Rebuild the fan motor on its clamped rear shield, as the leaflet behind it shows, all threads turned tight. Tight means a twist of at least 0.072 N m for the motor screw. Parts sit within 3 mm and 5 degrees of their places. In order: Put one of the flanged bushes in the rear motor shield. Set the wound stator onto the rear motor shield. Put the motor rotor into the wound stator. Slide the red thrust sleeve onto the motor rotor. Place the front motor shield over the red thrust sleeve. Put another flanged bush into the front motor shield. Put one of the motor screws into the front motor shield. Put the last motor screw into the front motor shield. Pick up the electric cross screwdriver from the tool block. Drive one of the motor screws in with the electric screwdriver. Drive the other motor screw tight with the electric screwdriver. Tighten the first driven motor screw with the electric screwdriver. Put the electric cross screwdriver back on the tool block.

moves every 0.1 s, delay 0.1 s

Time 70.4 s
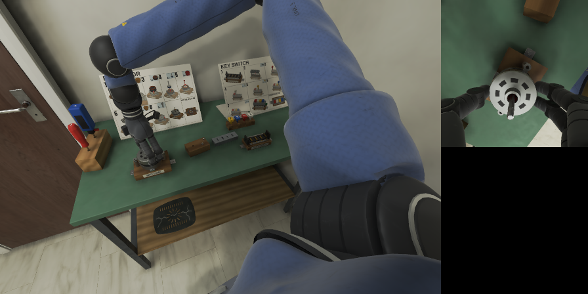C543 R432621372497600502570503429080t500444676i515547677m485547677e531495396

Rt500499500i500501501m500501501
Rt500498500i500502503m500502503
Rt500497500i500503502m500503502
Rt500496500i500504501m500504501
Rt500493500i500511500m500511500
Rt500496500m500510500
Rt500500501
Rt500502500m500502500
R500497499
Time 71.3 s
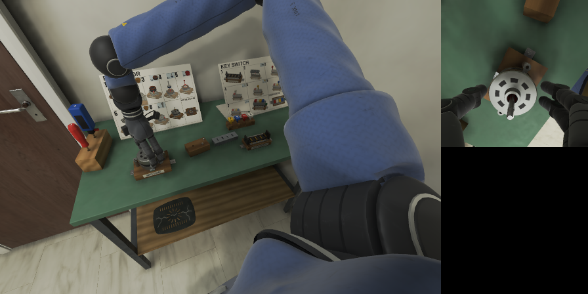C543 R432621372497600502570504429097t500439677i515558678m485558678e531495396

R500489499
R500481499
R500478498
R500481498
R499488499
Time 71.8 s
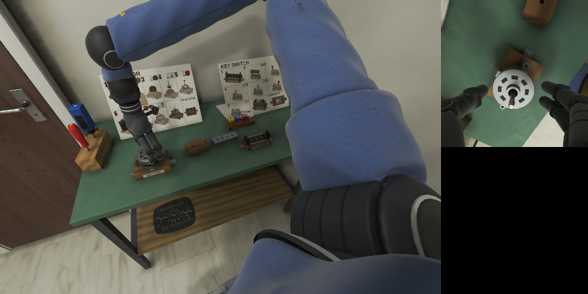C543 R432614372497600502570504429096t500440676i515558678m485558678e534491395

hold
R500499499
hold
hold
hold
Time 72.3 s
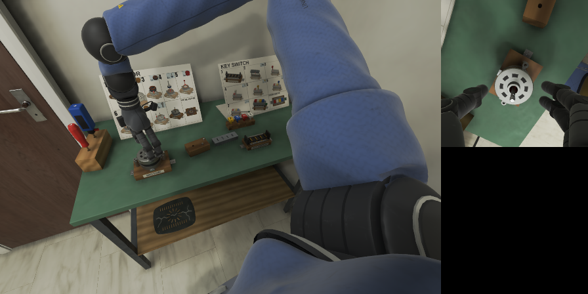C543 R432612372497600502570504429096t500440676i515558678m485558678e534491394

R500497498e498497499
R500494498e498493499
R499488498e499490500
R500482499e500486501
R500476499e500481501
R500472499e501478501
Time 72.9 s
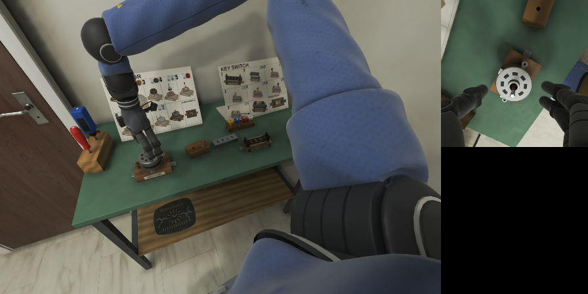C543 R432612372497600502570504429096t500440676i515558678m485558678e533488394

R500471498e501477500
R500472498e501478500
R500475499e500480501
R499476499e500480501
R499476499e500480501
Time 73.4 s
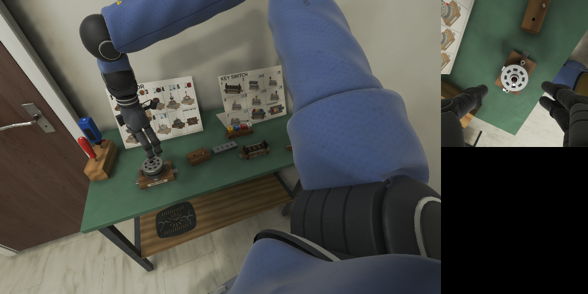C543 R432611372497600502570504429096t500440676i515558678m485558678e534488394

R500476498e500480501
R500477498e500480501
R500478498e500480501
R500477499e500480501
R500476499e500480501
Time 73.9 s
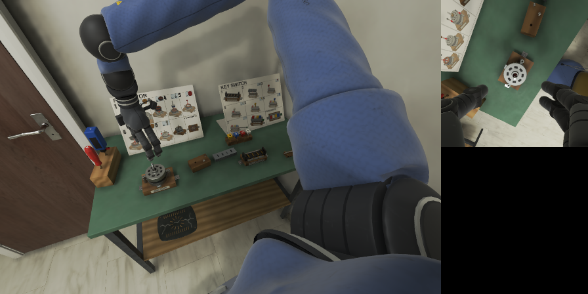C543 R432611372497600502570504429096t500440676i515558678m485558678e534488393

R500475498e500480501
R500475498e500480501
R500476498e500480501
R500480498e499482502
R500485498e498485502
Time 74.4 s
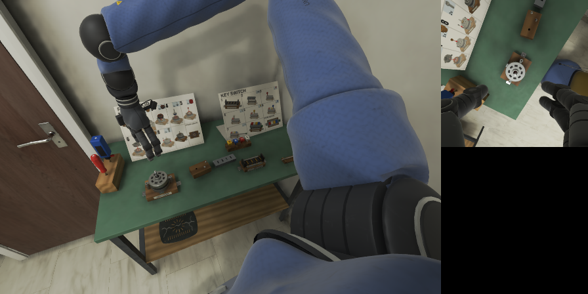C543 R432611372497600502570504429096t500440676i515558678m485558678e534488393

R500491499e499492502
R500496499e500499501
Re500503501
hold
hold
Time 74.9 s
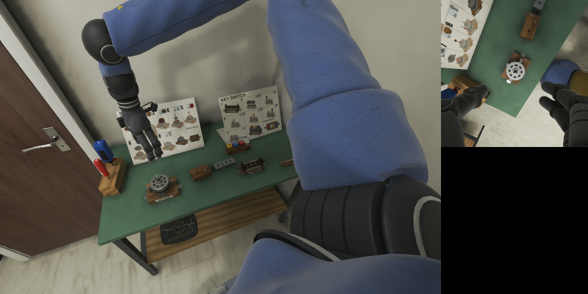C543 R432613372497600502570504429096t500440676i515558678m485558678e533490393

hold
B500502497
B503508487
B509518472
B514527457
B518535444
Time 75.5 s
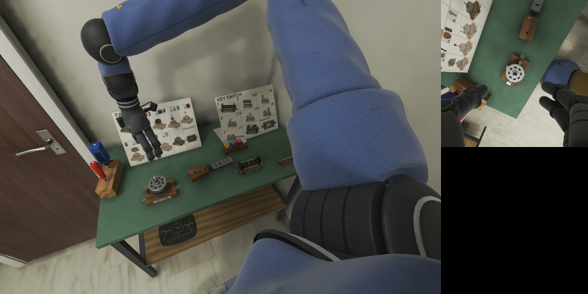C543 R431613372497600502570504429096t500440676i515558678m485558678e533490392

B522540435
B524543431
B523543431
B521539436
B518533446
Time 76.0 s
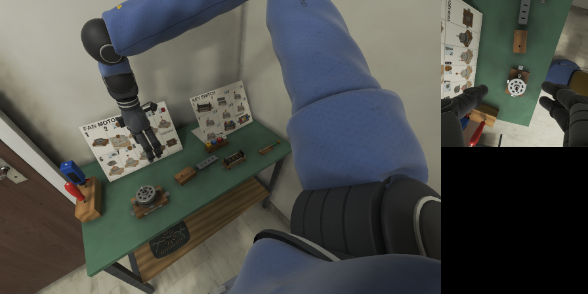C543 R432613372497600502570504429096t500440676i515558678m485558678e536490393

B513526459
B507516475
hold
hold
hold
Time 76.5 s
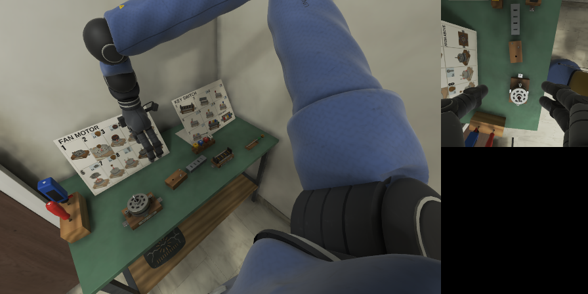C543 R432613372497600502570504429096t500440676i515558678m485558678e535490394

hold
hold
hold
hold
hold
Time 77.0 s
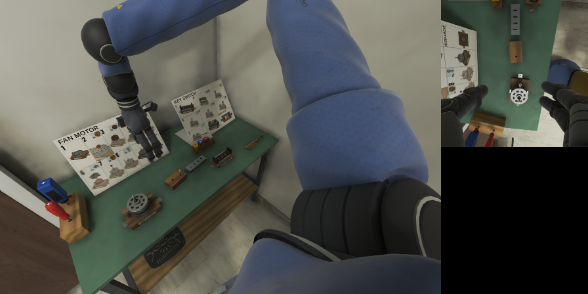C543 R432613372497600502570504429096t500440676i515558678m485558678e533490394

R507502504501499500500t500503500i500497500m500497500
R513507511502498499500t500511500i500488500m500489500
R522513519504498499500t500512500i500487499m500488499
R529517525505497499500t500510497i500488494m500488494e522509505
R534519528506496498500t500510490i500487485m500488487e526510506
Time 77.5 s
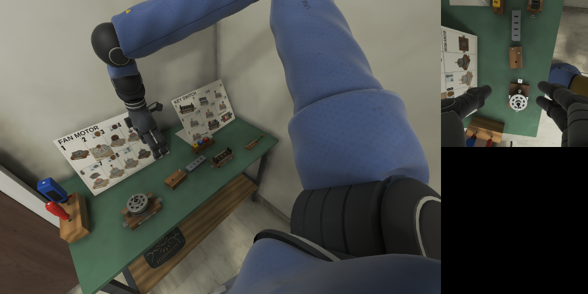C543 R439617378498600506572505431074t500451676i515547677m485548677e540492395

R535520530506496498500t500511485i500488484m500488484e527512506
R536521531506496498500t500512486i500490490m500489489e528514506
R536521531507496498500t500509492i500490496m500490495e528514505
R536520531507497498500i500494499m500491499e528515504
R536520531507497498500t500503499i500494499e528516504
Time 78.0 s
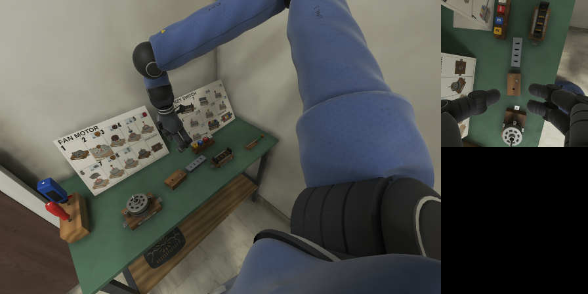C543 R458629395500599516577510437038t500468659i515529661m485529661e555499397

R537521532507496498500t500503500e529516503
R537521531508496498500t500498502i500499500
R537521531508497497500t500501499i500497499m500498499e532528505
R536520531507497497500t500504499i500499500m500500499e535536506
R536521532507497497500t500505498i500498499m500498499e535532503
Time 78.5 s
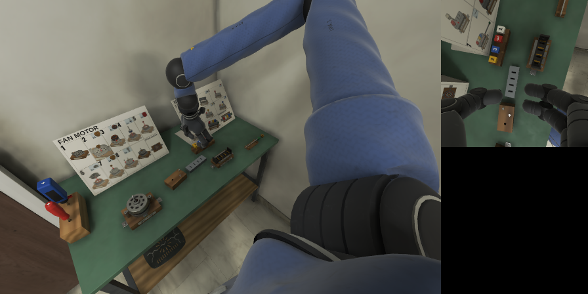C543 R478641413503596527582513444031t500470659i515524660m485524660e572511399

R537521532507496497500t500507498i500496499m500496499
R536520530507496497500t500501501i500501501m500501501e537533499
R537518530507497497500i500502501m500502501e536535498
R540518530507497496500e534526495
R540516530506496495500e535526493
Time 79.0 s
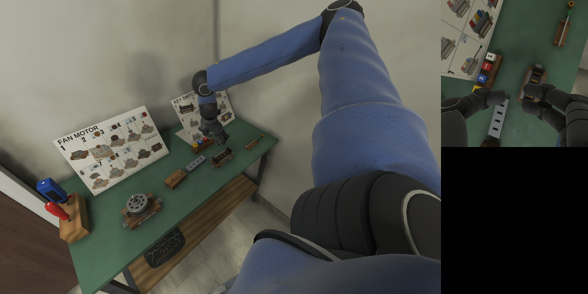C543 R498652430506592538586514451027t500474659i515524660m485524660e590525398

R541515529505496494500e536531492
R542513529505496494500e532526491
R542513528504496494500e532523489
R542512527503496494500e532525488
R543512527502496493500
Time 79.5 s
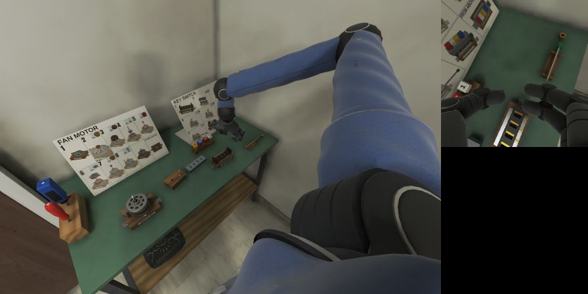C543 R521661446513589544591507459028t500474659i515524660m485524660e607538392

R544512528501496493500e526519488
R542511528500496493500e523521489
R544511528499496493500e521517489
R544510528499496494500e520517490
R543510527499496494500e518515489
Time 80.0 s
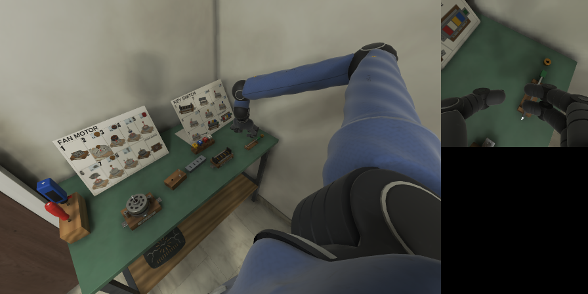C543 R545668462521587544594495466028t500474659i515524660m485524660e618547386

R544511527498496494500
R542510527498495494500
R539511525498496495500
R534512522498496496500
R522512515499497497500
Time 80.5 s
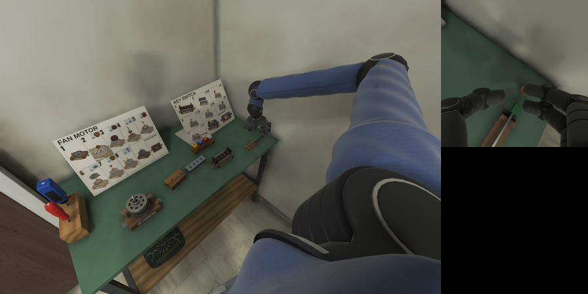C543 R567675476527587542595484473028t500474659i515524660m485524660e623551383

R511510506e500509500
R504505501e500508500
R501501499e499506499
Re497501501
hold
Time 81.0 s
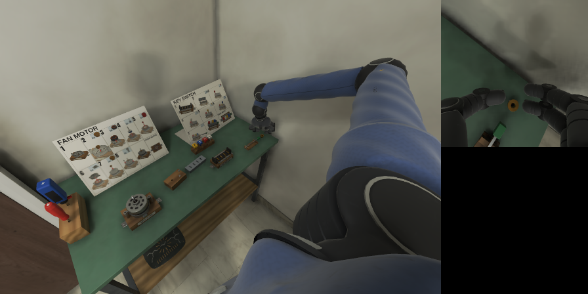C543 R572679479528587542595481476028t500474659i515524660m485524660e624553383

hold
hold
R500498498
hold
R499497498
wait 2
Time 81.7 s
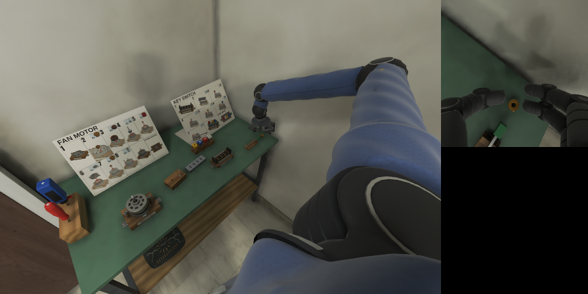C543 R572679479528587542595482476028t500474659i515524660m485524660e624553383

hold
R501502495
R503507492
R503511493499500500500
R501511496
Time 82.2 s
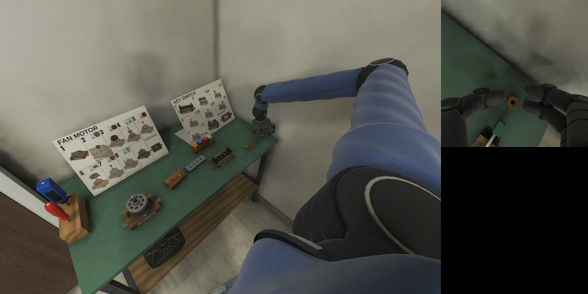C543 R573682477528587541595481476028t500474659i515524660m485524660e624554383

R499510497
R500507498
hold
hold
hold
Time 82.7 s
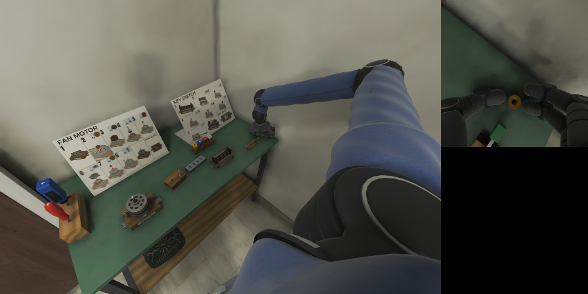C543 R573686477528587541595481476028t500474659i515524660m485524660e623555383

hold
hold
R499498499
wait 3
Rt500506500i500495500m500495500
hold
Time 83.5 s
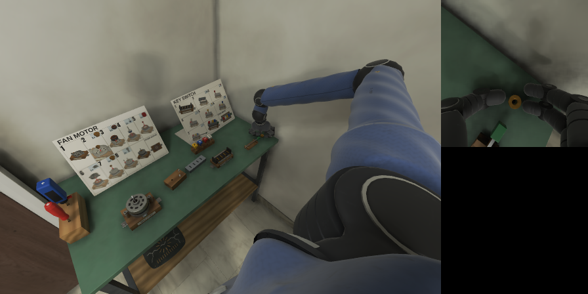C543 R573686477528587541595481476027t500474659i515524660m485524660e623555383

Ri500495500m500495500
Rt500503500i500495500m500495500
Rt500503500i500495500m500495500
Rt500498499i500495500m500500499
Ri500495500m500501499
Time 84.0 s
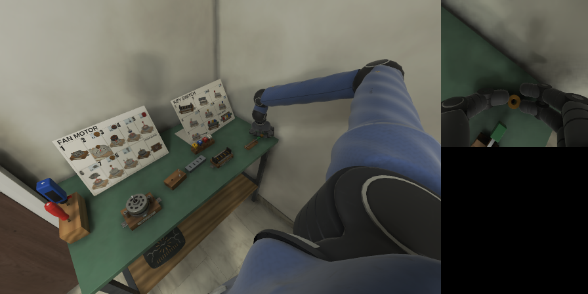C543 R573686477528587541595481476014t500480659i515516660m485518661e623555383

Ri500495500
Ri500495500
Ri500495500
Rt500502500i500500499m500499500
Rt500504499i500499499m500497499
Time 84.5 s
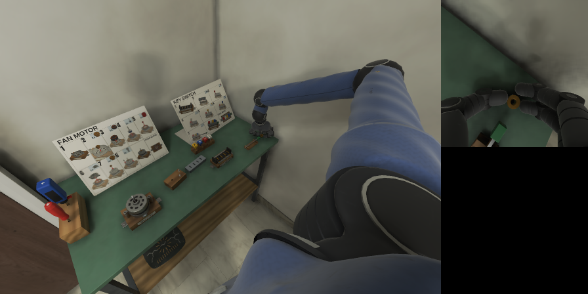C543 R573686477528587541595481476013t500478658i515509660m485519660e623555383

Rt500506500i500498500m500495500
Rt500501500i500500501m500499500
Rt500502500i500499500m500498499
Rt500502499i500499499
R500494499t500504498i500498499m500496498
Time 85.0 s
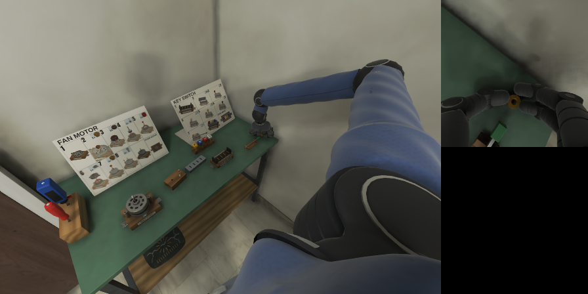C543 R573686477528587541595481476010t500481659i515508660m485518660e623555383

R500485499
R500473499501498500500
R500461498500496499500t500503499
R497454495500495499500i500499500
R490450490500494500500
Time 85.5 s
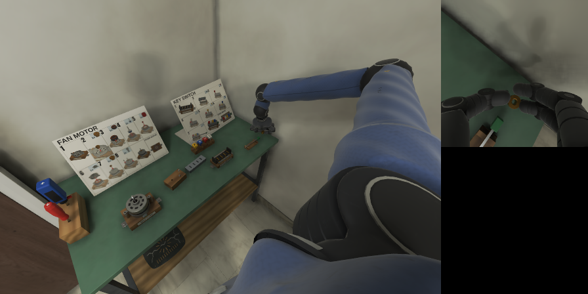C543 R573674477526587542596481480008t500482658i515507659m485518660e629552379

R479459481500494500500
R468474472500493499500
R459487466500492499500e493495505
R456493463500492500500e491494507
R456494462499491500500
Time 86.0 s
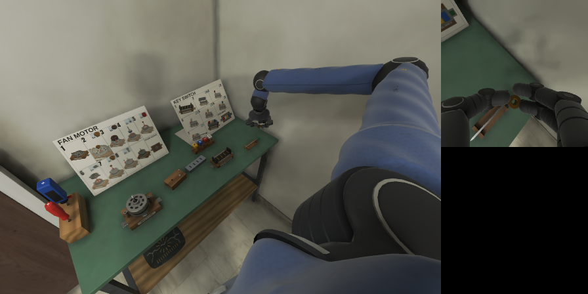C543 R558659465520586546598481492008t500482658i515506659m485518660e630550378

R457495462499490500500
R457495463499489500500
R457495463499488500500
R457495463500488500500e486496510
R457495462500487500500e486494509
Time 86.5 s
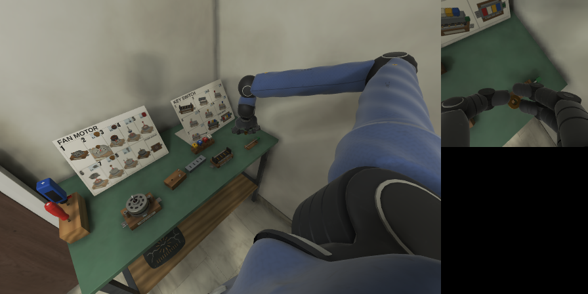C543 R535657446511587549597481512008t500482658i515506659m485518660e624548383

R457495462499486500500
R458495463499485500500
R458494463499485500500
R458494463499484500500
R458495463500484500500e483496509
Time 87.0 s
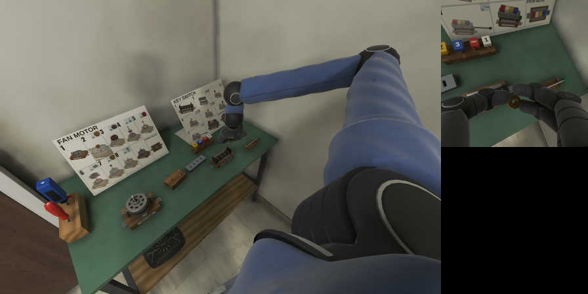C543 R512654427498587550591480537008t500482658i515506659m485518660e613546390

R458495463500484501500e482497510
R458494463499484501500e480498511
R457494463499483500500e478497511
R458496463499483500500e476498511
R458495463499484501500e476497510
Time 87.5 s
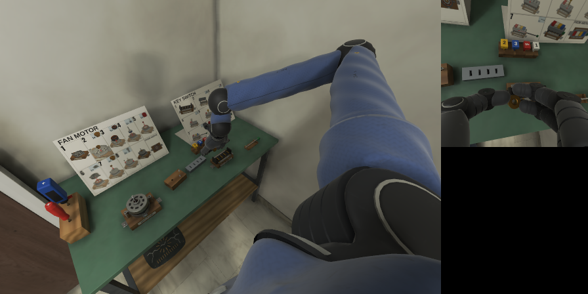C543 R488653408484587547576480562008t500482658i515506659m485518660e598543397

R458495464500485501500
R458494464500485500500
R457494463499486500500
R457494463499486501500e464498510
R458495463500487501500e461497509
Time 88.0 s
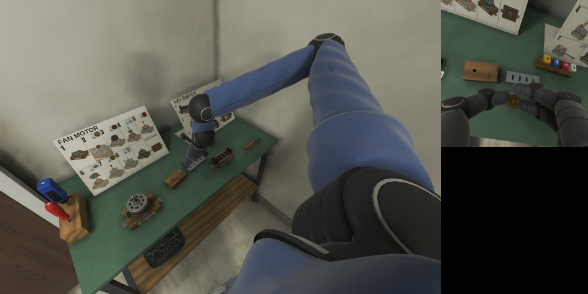C543 R466650390472587541556481580008t500482658i515506659m485518660e577541404

R458495463500488500500e459496508
R458495463499489500500e454499507
R458494463499490500500e454497505
R458494463500490500500e451496503
R458494464500491501500e451498501
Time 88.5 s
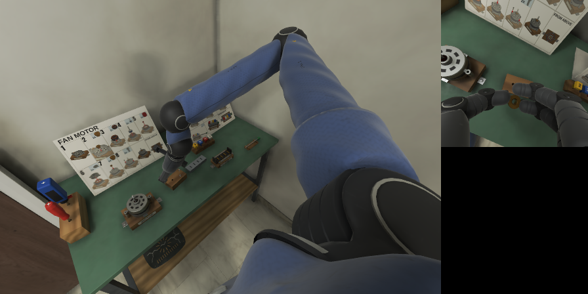C543 R443648371464587534539481590008t500482658i515506659m485518660e547537408

R457494463500492501500e450499499
R458495463500493500500e447497496
R459495464500493500500e450497494
R461494467500494500500e455498493
R468498472500495500500e465502494
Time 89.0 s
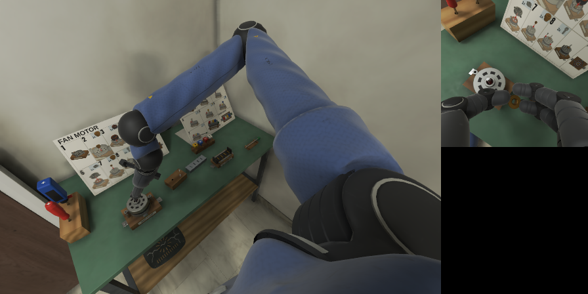C543 R421646353459587529526481595008t500482658i515506659m485518660e517534405

R477502479500496501500e478505496
R487505487e490509499
R495506494
R499506498
hold
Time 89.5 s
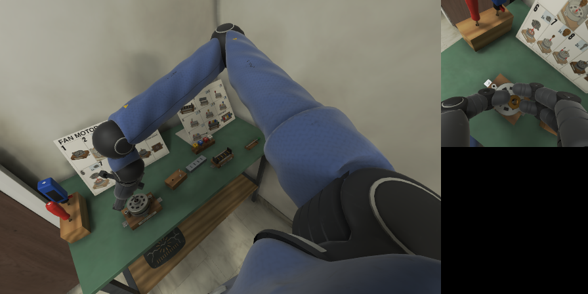C543 R412649346458587527522481596008t500482658i515506659m485518660e508537404

hold
hold
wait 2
R500500498
hold
hold
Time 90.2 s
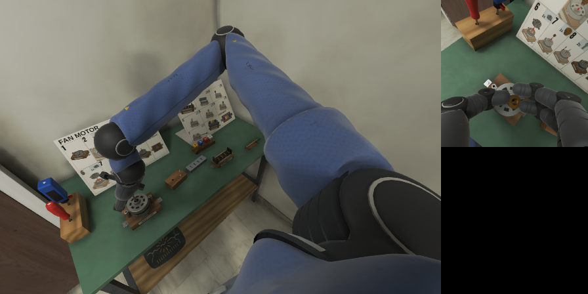C543 R412650346457586527522481596008t500482658i515506659m485518660e508537404

hold
R500502500501500498500
R500505502502500497500
R499506501502500498500
R499505499
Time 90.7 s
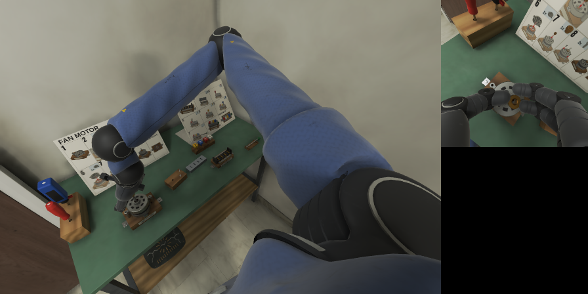C543 R412652347460587528521479595008t500482658i515506659m485518660e506538403

R500505499
R500504499
R500502498t500502500m500495498
hold
hold
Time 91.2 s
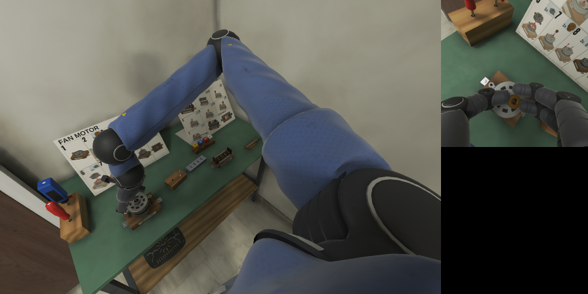C543 R412654347460587528521478595008t500481659i515506659m485518660e505539403

hold
R500505499
R500512499
R500516499
R500516498
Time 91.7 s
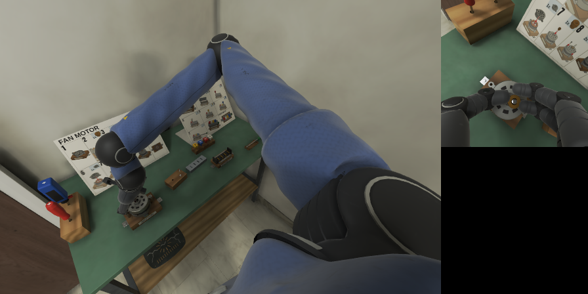C543 R412659347460587528521479595008t500481659i515506659m485518660e505543403

R500513498
R501509498
hold
R500500498
hold
